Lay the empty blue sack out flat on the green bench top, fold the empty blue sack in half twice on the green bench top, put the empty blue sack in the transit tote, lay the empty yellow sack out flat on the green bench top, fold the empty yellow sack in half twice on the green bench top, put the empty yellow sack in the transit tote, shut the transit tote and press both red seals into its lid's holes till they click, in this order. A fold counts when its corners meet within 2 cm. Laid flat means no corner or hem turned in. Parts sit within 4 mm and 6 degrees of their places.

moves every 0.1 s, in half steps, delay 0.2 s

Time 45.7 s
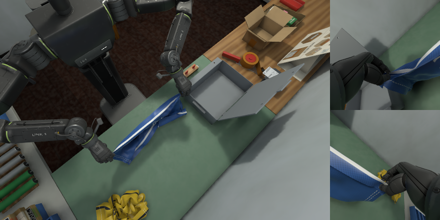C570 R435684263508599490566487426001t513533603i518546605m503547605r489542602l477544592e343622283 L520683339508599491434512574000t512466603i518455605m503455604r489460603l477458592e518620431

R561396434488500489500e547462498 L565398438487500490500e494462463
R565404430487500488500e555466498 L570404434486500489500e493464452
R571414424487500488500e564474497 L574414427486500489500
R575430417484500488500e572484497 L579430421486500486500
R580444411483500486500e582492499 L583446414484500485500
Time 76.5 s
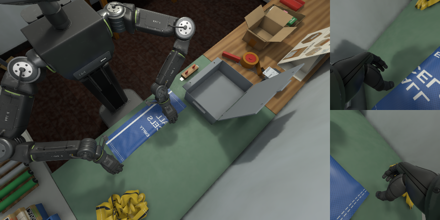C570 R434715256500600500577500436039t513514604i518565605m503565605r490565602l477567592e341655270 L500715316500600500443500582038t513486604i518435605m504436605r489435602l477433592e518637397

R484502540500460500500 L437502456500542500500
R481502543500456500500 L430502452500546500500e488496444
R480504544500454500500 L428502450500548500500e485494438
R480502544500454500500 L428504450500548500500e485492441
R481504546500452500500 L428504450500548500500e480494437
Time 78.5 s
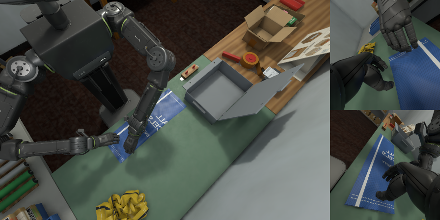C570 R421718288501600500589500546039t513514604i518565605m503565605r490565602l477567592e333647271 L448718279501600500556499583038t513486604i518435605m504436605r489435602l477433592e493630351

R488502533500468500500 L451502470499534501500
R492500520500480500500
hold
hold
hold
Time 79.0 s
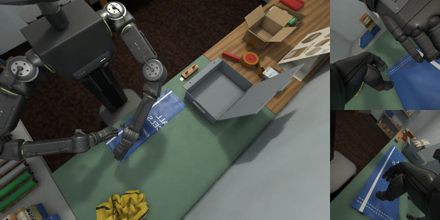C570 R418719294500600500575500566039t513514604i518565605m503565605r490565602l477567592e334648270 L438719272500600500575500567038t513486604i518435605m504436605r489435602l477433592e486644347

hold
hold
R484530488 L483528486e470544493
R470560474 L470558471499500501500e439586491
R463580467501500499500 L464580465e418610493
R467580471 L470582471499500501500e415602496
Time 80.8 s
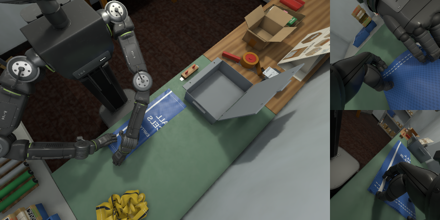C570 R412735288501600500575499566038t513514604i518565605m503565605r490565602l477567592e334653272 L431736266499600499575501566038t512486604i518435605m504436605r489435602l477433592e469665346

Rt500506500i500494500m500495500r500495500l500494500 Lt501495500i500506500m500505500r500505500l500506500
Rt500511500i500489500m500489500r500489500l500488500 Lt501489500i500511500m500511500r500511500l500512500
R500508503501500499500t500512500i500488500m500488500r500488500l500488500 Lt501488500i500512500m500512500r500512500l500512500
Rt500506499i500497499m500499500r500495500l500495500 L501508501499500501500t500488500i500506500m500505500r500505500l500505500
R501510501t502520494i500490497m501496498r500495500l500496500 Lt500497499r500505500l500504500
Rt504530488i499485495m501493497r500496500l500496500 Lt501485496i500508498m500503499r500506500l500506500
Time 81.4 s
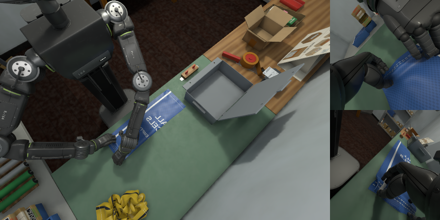C570 R412735288501600500575499566023t512520605i518556606m503555605r490555602l476556592e334653272 L431735266499600499575501566023t512481605i518445606m504446605r489445602l477445592e468665346

R500508503503500497500t504531487i499483495m500490497 Lt503474490i499514495m500507497r500507500
Rt503520491m500494498 L501508504499500501500t504468486i499518493m500509497
Ri500488496m500495499r500497500l501498500 L501506504t503477489
Rr500497500l501498500 Lt502483492i500511496l500501500
Rt502514494i500489497m500494499r500496500l500497500 Lt501485494i500510497r500502500l500501500
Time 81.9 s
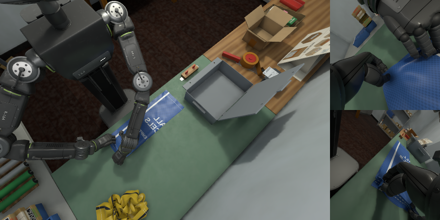C570 R412736288502600501575498566001t513536600i517549604m503551604r490551602l476551592e334653272 L431736266499600499575502566002t514466601i517452603m504451603r489452602l477451592e468665346

Rt501511496i499491498m500495499 Lt501488495i500509497m500504499l500502500
Rt501508498i499493498m500496499r500496499l500498500 Lt500492497i500507498m500504500r500503500l500502500
Rt500505499i499495499m500497499r500496499l500498500 Lt500496499i501505499m500503500l500502500
R499506501t500502500i500496499m500498500 Lt499499500i501504499m500502500l500502500
Rt500500501i500497500 Lt499500501i501503500m500501501r501502500
Rt500498501i500498500m500499500l500499500 Lt499501501i500502500
R499504501t500502500i500497500m500498500r500497500 Lt499498499i500503499m500501500
R499502501t500505498i500496499m500498499l500499500 L501502504t500494498i500505498m500503499r500501499l500501500
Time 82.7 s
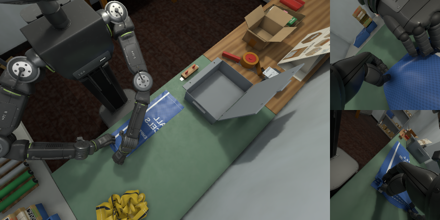C570 R412736288502600501575497566002t513534603i517548605m503549605r489546603l477547592e334653272 L431736266498600498575503566003t514468603i517453605m503452604r489456603l477454592e469665347

R499498501i500495499 L501500504
R499496501t500506498m500498499l500499500 L501496504i500505499r500501500
Lm500502500
hold
hold
Rr500498499 Lt500493498m500502499l500501500
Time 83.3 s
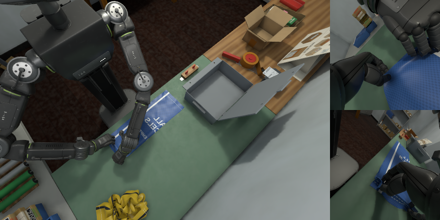C570 R412735288502600502575497566002t513533603i518548605m503548605r489545603l476545592e333653272 L431735266498600498575502566002t514468603i517454605m503453604r490457603l477455592e470665347

Lr500501500
hold
R501494504m500498500 L501494504
R509460511 L509460511i500505499m500502500e530490509
R517416519499500501500t500507498i500495498 L517416519e565468516
R525378526r501498499l500499500 L526378525501500499500i500505498e585446521
R529362531497500503500i500494498 L530360529t500492498m500503499r500501500l500501500e587430520
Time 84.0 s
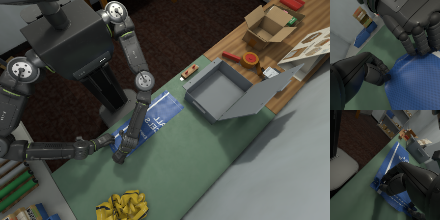C570 R413733289502600501575498566002t513533603i518548605m503547605r489545603l476545592e333652272 L432733266499600499575502566001t514467603i518454605m503453605r490458603l477456592e471665347

R529356531 L529354531
R530356529 L529352531504500499500
R527354526500500503500m500498499 L526352528i499506498r500501499
R526354528r500497499 L525350526l500501500
R523354525e518456487 L523352525e541422518
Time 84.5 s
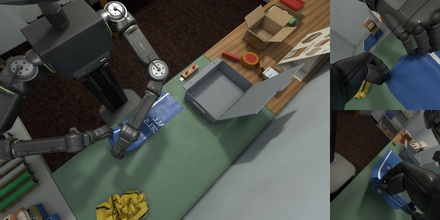C570 R418706294501600500575499566002t514533603i518547605m503547605r489545603l476544592e331644271 L438706271500600499575501566001t514467604i518454605m503454605r490459603l476457592e488652351

R523352525 L523350525r500501500e533418512
R522352524 L522350524500500500500t500492497e527418512
R522352524 L520350522e523412514
R520352522 L519350521
R519350521 L516348521
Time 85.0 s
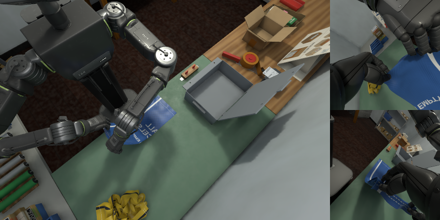C570 R423677298500600500575500566002t514533603i518547605m503547605r489544603l476544592e334635268 L443677275500600500575500566001t514467604i517454605m503454605r490460602l476458592e496637354

R514350517500500500500 L513348518e500420506
R509348514 L507348513e492420503
R503348508e532436495 L502350507e480410498
R497348503e523420502 L496350501e467398496
R491348497e512406511 L490350496e455392492
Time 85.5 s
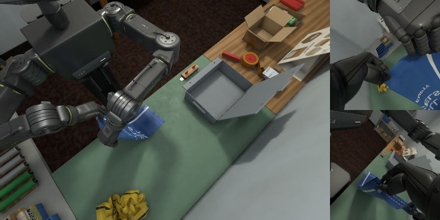C570 R426651300500600499575500566002t514533603i518547605m503547605r489544603l476544592e341625265 L446650278500600500575500566000t514467604i517454605m503454605r490460602l476458592e498620357

R489348495e506400520 L489350495e443384495
R487348493e503398525 L486350492e432388496
R487354493e496388538 L487354493e424396496
R490392496e492410537 L490390496e438426495
R494436500e492442526 L493434502
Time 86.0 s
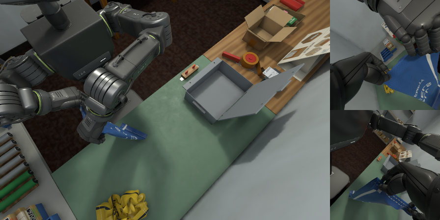C570 R425618299500600500575500566002t514533603i518547605m503547605r489544603l476544592e344608267 L444618276500600500575499566000t514467604i517454605m503454605r490460602l476458592e490599356

L497474503
hold
hold
hold
hold
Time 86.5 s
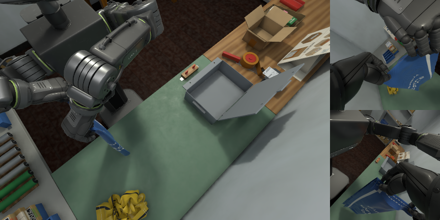C570 R423607299500600500575500566002t514533603i518547605m503547605r489544603l476544592e343596272 L443607276500600500575500566000t514467604i517454605m503454605r490460602l476458592e482589356

hold
R499498507 L500498508
hold
hold
hold
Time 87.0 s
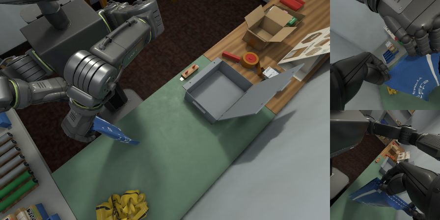C570 R423607299500600500575500566002t514533603i518547605m503547605r489544603l476544592e343596272 L443607276500600500575500566000t514467604i517454605m503454605r490460602l476458592e482589356

hold
hold
hold
hold
hold
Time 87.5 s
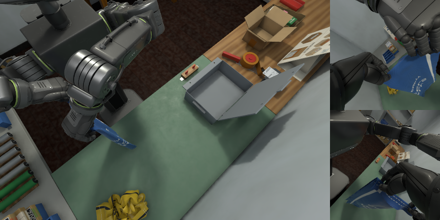C570 R423607299500600500575500566002t514533603i518547605m503547605r489544603l476544592e343596272 L443607276500600500575500566000t514467604i517454605m503454605r490460602l476458592e482589356

hold
hold
hold
hold
hold
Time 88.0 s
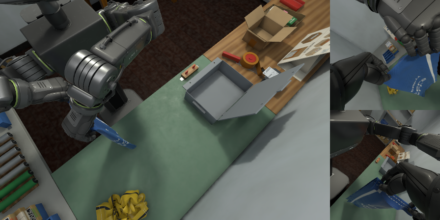C570 R423607299500600500575500566002t514533603i518547605m503547605r489544603l476544592e343596272 L443607276500600500575500566000t514467604i517454605m503454605r490460602l476458592e482589356

hold
hold
hold
hold
hold
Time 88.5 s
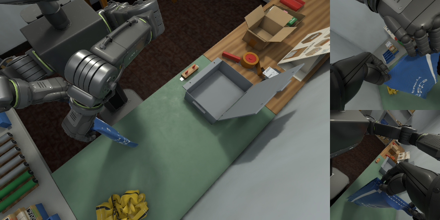C570 R423607299500600500575500566002t514533603i518547605m503547605r489544603l476544592e343596272 L443607276500600500575500566000t514467604i517454605m503454605r490460602l476458592e482589356

hold
hold
hold
R503504508 L504504507
R525530526499500501500 L524528524499500501500
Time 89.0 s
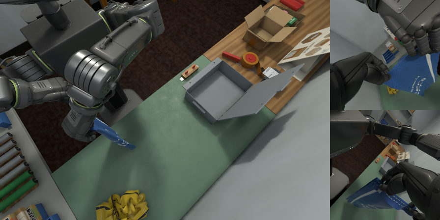C570 R423607299500600500575500566002t514533603i518547605m503547605r489544603l476544592e343596272 L443607276500600500575500566000t514467604i517454605m503454605r490460602l476458592e482589356

R549558547496500504500 L550556546497500503500
R575576569494498506500e565484493 L576576568494500506500
R589580583494498506500e583476497 L592582583494500509500e608552590
R592582589496500504500e593474501 L595582589e598554597
R589582589497500503500e599478504 L591582590e585554596
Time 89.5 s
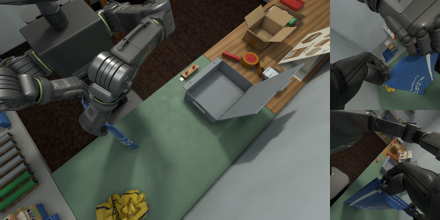C570 R429614304498600499575502566002t514533603i518547605m503546605r489543602l476544592e348595271 L448614281499600499575501566000t514467604i517454605m503454605r490460602l476458592e492593362

R585586585e603484508 L584586586e574558593
R584590583e611488512 L584588583e563560594
R585592582e613492518 L585592582500500500500e554560594
R585592582500500497500 L588592582e546560594
R585592582 L586592583e537558591
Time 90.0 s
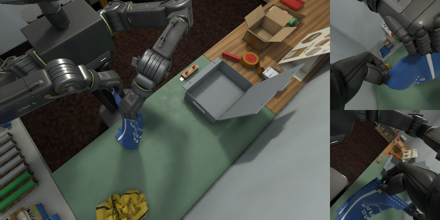C570 R449633321495600496575506566002t514533603i518547605m503546605r489543602l476544592e367591272 L468633298496600496575505566000t514467604i517454605m503454605r490460602l476458592e509603381

R585592582 L585592582
R584592583 L583590581
R583594581 L582592579
R581596578501500496500e618524559 L581594578
R578600575503500494500e610530562 L576600574503500497500
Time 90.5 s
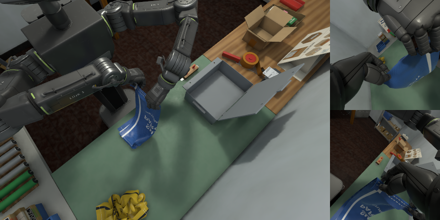C570 R467651337495600496575507566002t514533603i518547605m503546605r489543602l476544592e391590278 L486651314496600496575506566000t514467604i517454605m503454605r490460602l476458592e517615400

R569608569506500491500 L571608568506500494500
R559610560507500490500 L558608558508500491500
R539584540 L539580540
R519548521504500493500 L519546521
L504516507503500497500
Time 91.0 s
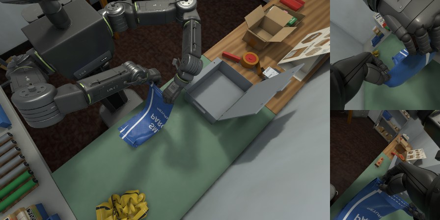C570 R482672350498600498575503566001t514533603i518547605m503546605r489543602l476544592e413597289 L501672328498600498575503566000t514467604i517454605m503454605r490460602l476458592e519626415

hold
hold
hold
hold
hold
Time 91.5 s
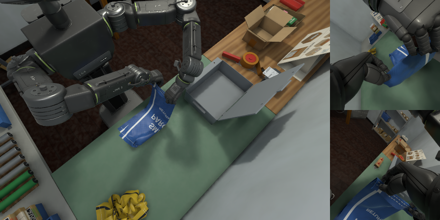C570 R483676352500600500575500566001t514533603i518547605m503546605r489543602l476544592e417600291 L503676329500600500575500567000t514467604i517454605m503454605r490460602l476458592e519628416

R497500497 L496498496e500492492
hold
R496498496 L496498496
R497498497
hold
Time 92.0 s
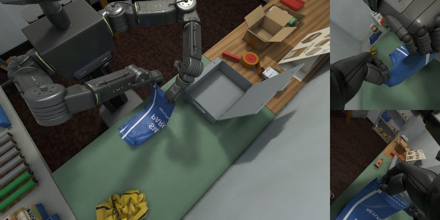C570 R484676352500600500575500566001t514533603i518547605m503546605r489543602l476544592e416600291 L503676329500600500575500566000t514467604i517454605m503454605r490460602l476458592e519627416

L497498500
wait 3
R476462482e473478482 L476462482
R454426461499500501500 L454426461499500501500
R435394446 L434394445
R425384439497500503500 L425384439499502501500
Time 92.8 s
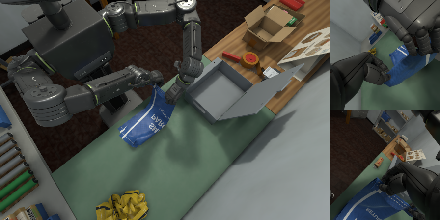C570 R483675351500600500575500566001t514533603i518547605m503546605r489543602l476544592e416600290 L503675328500600500575500567000t514467604i517454605m503454605r490460602l476458592e519626415

R424382438e399468447 L425382436499500501500
R425382439e397472454 L428382439497500503500
R425382439499500504500e397476459 L428384439497500503500
R424384438e397484462 L424386438
R421388432e395492465 L420390434
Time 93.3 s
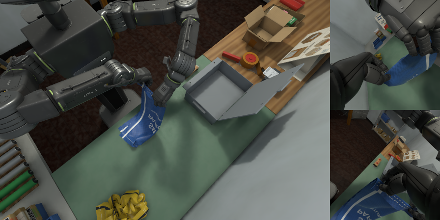C570 R470654339499600499575501566001t514533603i518547605m503546605r489543602l476544592e397591280 L490653317499600499575501566000t514467604i517454605m503454605r490460602l476458592e518617404

R417392428e392500468 L415394429
R412396424500498500500e391506472 L414398425501500499500
R411398422501498499500e392512476 L412400424
R408402422e394516481 L408404422501500496500
R407408421503500497500e396520486 L407410421
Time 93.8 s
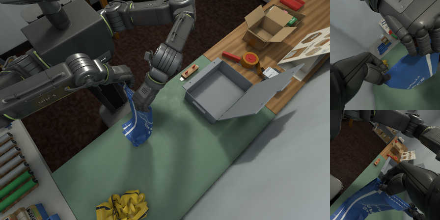C570 R455632326498600498575502566002t514533603i518547605m503546605r489543602l476544592e375589274 L474632303498600499575502566000t514467604i517454605m503454605r490460602l476458592e512605387

R402418417e401524490 L402418417500500497500
R401428413e405528495 L399428414
R397436409e409530499 L397438411
R401446413e418526504 L401448416
R424462438e441516507 L425464439
